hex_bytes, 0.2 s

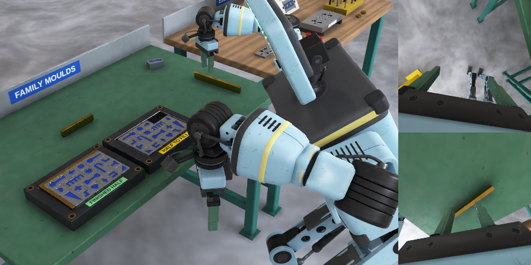R 34 911 1767, 5 100 -5, -44 6 90, 48. L 21 721 762, 0 100 0, -12 0 99, 110. Base. Camera 997, 0 57 82, 100 0 0

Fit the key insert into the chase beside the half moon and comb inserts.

5F99A98127C280F8C18F4800800800800800800000800800800
